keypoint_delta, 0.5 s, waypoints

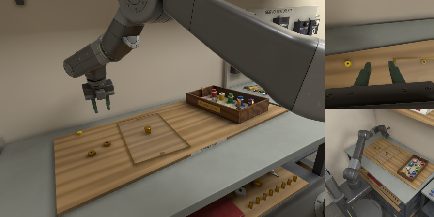R -282 276 732, -15 94 30, 90 0 44, 40. Base. Camera 381, -3 38 93, 100 9 0

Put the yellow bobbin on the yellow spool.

R410519454487497490475498509 B500500500
